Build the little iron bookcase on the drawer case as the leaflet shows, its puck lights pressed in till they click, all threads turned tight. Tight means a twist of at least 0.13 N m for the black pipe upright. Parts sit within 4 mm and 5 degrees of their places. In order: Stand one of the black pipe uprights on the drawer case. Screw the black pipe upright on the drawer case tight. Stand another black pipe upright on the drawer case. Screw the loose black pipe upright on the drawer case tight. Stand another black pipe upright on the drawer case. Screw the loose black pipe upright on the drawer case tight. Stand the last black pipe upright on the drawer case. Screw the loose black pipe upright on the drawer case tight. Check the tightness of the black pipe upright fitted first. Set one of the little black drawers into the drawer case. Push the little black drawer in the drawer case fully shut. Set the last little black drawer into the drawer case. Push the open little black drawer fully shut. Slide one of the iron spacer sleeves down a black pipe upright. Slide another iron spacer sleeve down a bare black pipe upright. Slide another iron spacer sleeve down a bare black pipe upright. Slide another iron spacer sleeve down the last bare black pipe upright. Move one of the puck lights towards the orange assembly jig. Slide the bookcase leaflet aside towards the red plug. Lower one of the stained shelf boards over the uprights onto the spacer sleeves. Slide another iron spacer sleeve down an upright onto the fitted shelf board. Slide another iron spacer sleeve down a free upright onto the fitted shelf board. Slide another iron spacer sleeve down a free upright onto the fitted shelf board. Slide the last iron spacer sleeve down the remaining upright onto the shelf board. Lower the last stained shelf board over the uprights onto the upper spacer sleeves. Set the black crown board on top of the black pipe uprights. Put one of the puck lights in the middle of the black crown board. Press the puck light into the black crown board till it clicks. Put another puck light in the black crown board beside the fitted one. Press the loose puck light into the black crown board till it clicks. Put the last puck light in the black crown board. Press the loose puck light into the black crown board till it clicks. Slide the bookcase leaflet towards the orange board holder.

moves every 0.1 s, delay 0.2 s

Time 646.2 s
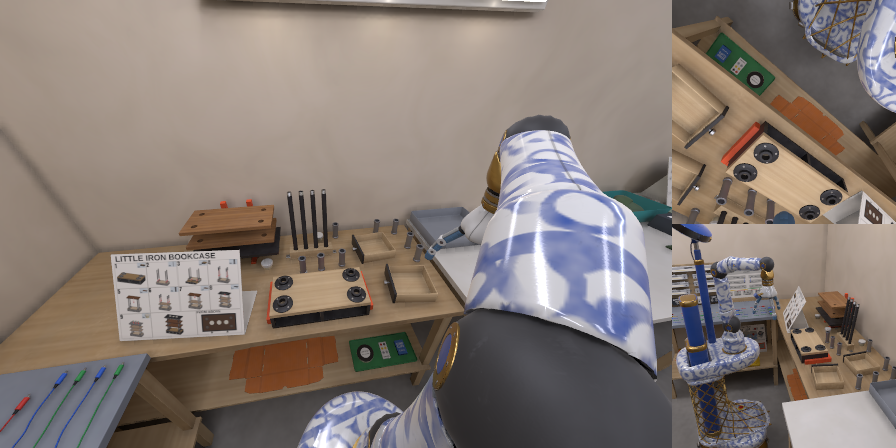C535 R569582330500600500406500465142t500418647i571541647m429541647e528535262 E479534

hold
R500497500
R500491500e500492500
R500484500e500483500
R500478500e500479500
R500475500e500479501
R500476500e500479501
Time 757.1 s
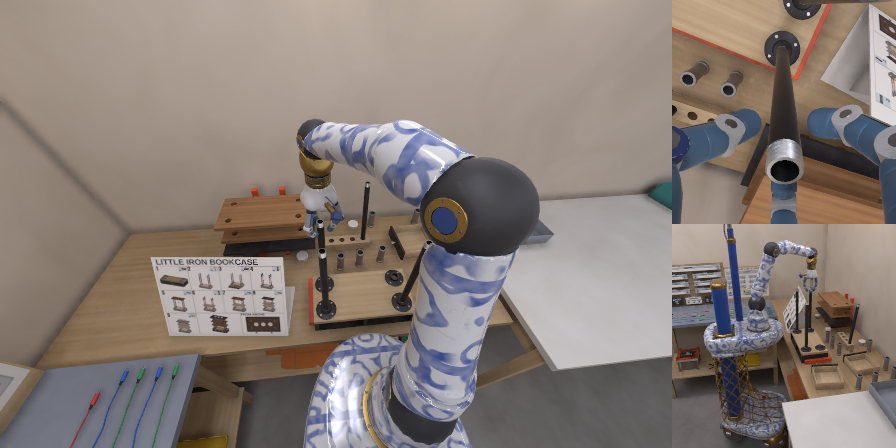C546 R491611358499600500400499494035t500475647i522513647m478513646e535535291 E494546

R500500500500449500500
R500500500500449500500e508502505
R500500499501448500500
R500499500501448501500
R500499500500448501500
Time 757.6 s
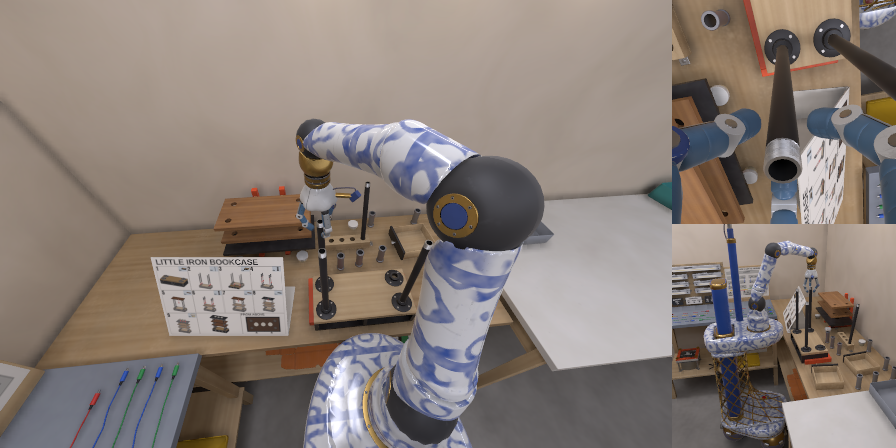C546 R491611358500600500450500413035t500475647i522513647m478513646e538536293 E494546

R500500500500452500500
R501500500500471500500
R500499500500489500500
R500500500
hold
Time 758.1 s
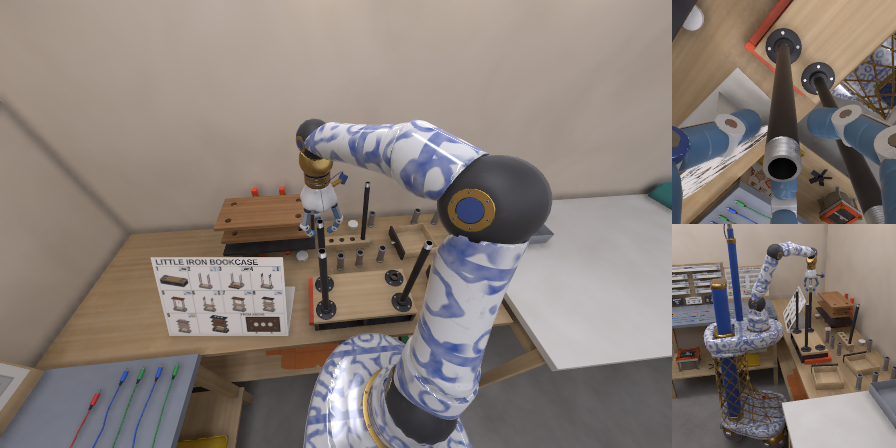C546 R491611358500600500532500405035t500475647i522513647m478513646e541537295 E494546

Rt500503500i497499500m502499500
Rt500508500i493496500m507496500
R499500501t500511500i490495500m510494500
Rt500504499i494497498m505497499
Rt500514493i481489489m518490490
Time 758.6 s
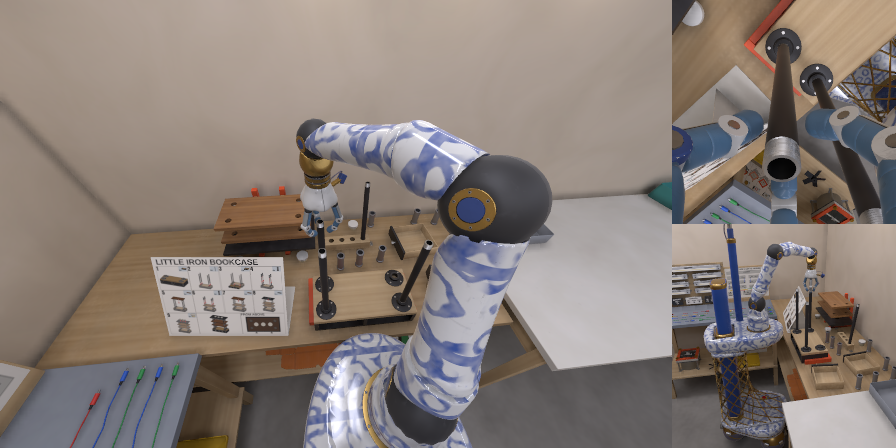C546 R491611358500600500534500406030t500478647i520511647m480512646e542537295 E494546

Rt500524485i470483477m529484478
Rt500530480i465479469m534480470
R500499500500501500500i465479468m534480469
hold
hold
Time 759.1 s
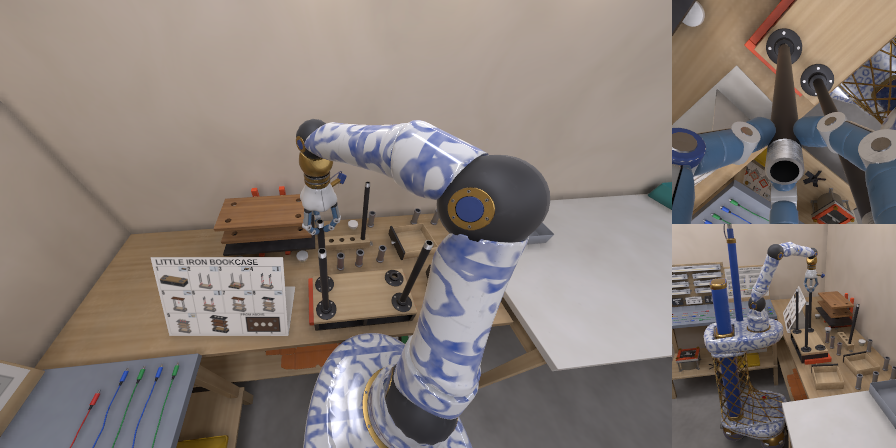C546 R491612358500600500534500406014t500485645i513508645m486508645e542537296 E494546

Rm534481469
hold
R500498500500504500500
R500499500500522500500
R500499500500542500500
R500499499500552500500
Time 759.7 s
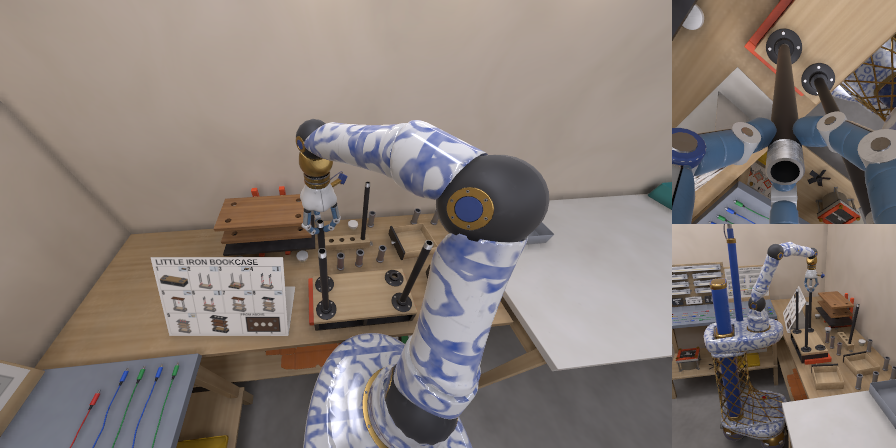C546 R491612358500600500526500403014t500486645i513508645m487508645e541537296 E494546

R500499500500554500500
R500499500500554500500
R500499500500555499500
R500499500500555499500
R500499500500554500500
